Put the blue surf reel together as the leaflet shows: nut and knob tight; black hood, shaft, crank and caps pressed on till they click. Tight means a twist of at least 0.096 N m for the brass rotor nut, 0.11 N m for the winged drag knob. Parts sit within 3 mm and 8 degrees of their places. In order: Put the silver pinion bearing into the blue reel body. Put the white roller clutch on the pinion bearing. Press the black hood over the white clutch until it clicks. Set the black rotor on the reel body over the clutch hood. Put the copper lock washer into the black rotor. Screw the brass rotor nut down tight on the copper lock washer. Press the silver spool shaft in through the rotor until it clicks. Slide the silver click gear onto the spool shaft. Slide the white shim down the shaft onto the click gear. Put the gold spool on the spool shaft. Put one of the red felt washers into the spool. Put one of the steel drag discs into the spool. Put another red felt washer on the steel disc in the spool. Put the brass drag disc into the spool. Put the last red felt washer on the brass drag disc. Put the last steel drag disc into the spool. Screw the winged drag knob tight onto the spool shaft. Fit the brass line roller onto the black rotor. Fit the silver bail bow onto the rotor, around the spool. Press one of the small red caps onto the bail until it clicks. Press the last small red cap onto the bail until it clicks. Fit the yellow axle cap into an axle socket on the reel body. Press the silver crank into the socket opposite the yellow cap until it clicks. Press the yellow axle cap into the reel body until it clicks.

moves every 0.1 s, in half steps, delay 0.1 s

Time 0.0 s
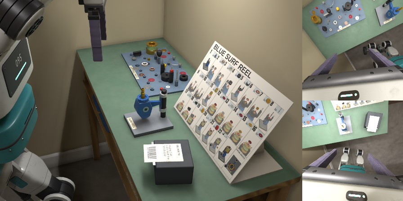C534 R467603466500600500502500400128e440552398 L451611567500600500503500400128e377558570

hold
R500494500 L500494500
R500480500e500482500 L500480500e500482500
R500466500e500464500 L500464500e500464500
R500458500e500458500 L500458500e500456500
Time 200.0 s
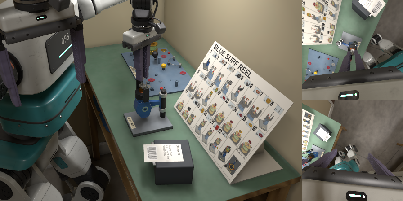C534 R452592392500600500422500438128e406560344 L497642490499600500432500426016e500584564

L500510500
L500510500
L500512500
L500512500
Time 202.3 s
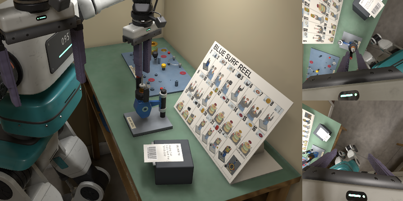C534 R452592392500600500422500438128e406560344 L497633493500600500432500426025e498580566

L503456569
L505482591
L508502602
L506516607
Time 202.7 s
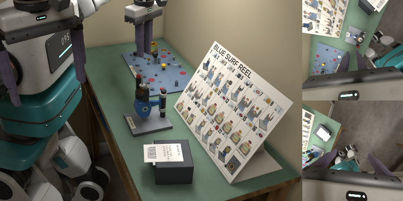C534 R452592392500600500422500438128e406560344 L498628511500600500432499426025e487583582

L506522605
L508528604
L508532602502500500540
L508536602502502500540
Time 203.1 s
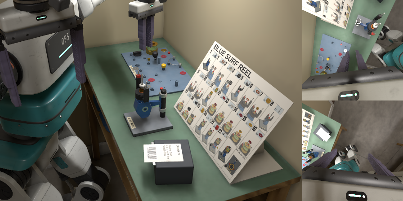C534 R452592392500600500422500438128e406560344 L500633532499600499432499426025e473590595

L508536602502502500540
L507536600502500500540
L509538600502500500538
L509538600
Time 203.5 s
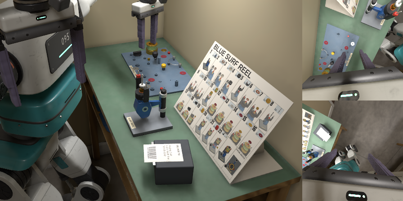C534 R452592392500600500422500438128e406560344 L502642557499600499432499427072e448598605

Re500500500 L507538600e435518511
L507538600
L509538600
L509540600
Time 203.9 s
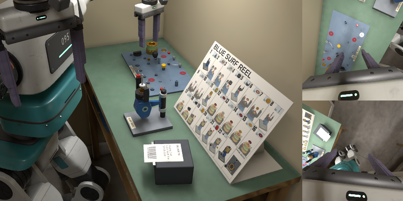C534 R452592392500600500422500438128e406560344 L503650580499600499431499427072e435601606

L509540600
L510538602502500498500e482504499
L510538602e487506498
L511538600e498502500
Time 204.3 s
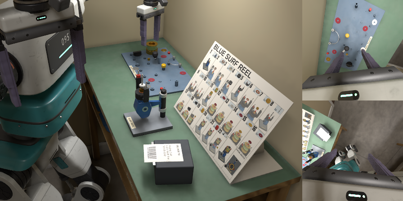C534 R452591392500600500422500438128e406560344 L505659603499600499431499427072e431601607

L511538600e510498500
L511538598e518498501
L510536592e520496500
L509534576e524500499
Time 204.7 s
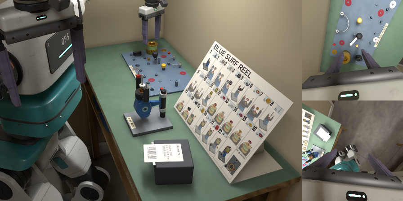C534 R452592392500600500422500438128e406560344 L506668624499600499431499427072e434601607

L507528560
L510520541
L507516525
L504508511
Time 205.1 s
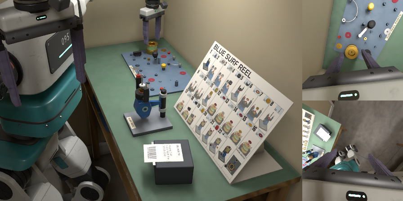C534 R452592392500600500422500438128e406560344 L507672634500600499431499427072e437601606

hold
hold
hold
hold
hold
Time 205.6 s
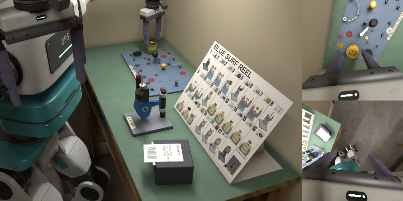C534 R452592392500600500422500438128e406560344 L507673635500600500431500427072e438601606

hold
L500518498500502500500
L500538498
L500546498
L500542500
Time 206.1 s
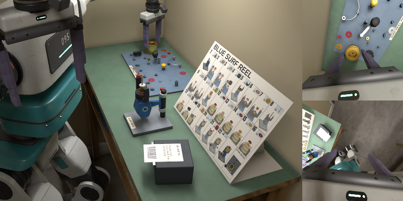C534 R452592392500600500422500438128e406560344 L507680634500600500431500428072e439600606

L500532500
L500520500
L500510500
hold
